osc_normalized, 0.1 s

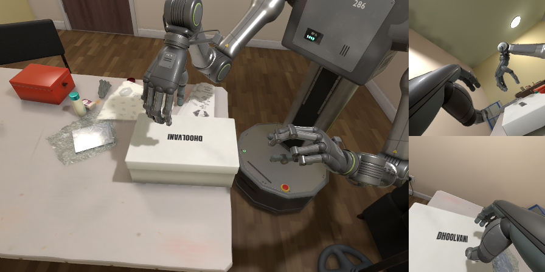R 740 -74 938, -1 2 -100, 87 50 1, 67, tips 17 13 148, 25 98 149, 5 99 149, -15 99 145, -32 101 130. L 607 184 931, 71 -62 -34, -27 21 -94, 60, tips 18 -17 148, 28 -95 149, 8 -94 149, -12 -48 79, -26 -47 71. Camera 997 336 1367, -46 -49 -74, -78 62 7

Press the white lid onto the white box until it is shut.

[-0.056, -0.097, 0.028, 0.000, 0.000, 0.000, -0.22, 0.000, 0.000, 0.000, 0.000, 0.000, 0.000, 0.000, 0.000, 0.000, 0.000, 0.000, 0.000, 0.000, 0.000, 0.000, 0.000, 0.000, 0.000, 0.000, 0.000, 0.000, -0.05, 0.000, 0.000, 0.000, 0.000, 0.000, 0.000, 0.000, 0.000, 0.000, 0.000, 0.000, 0.000, 0.000, 0.000, 0.000]
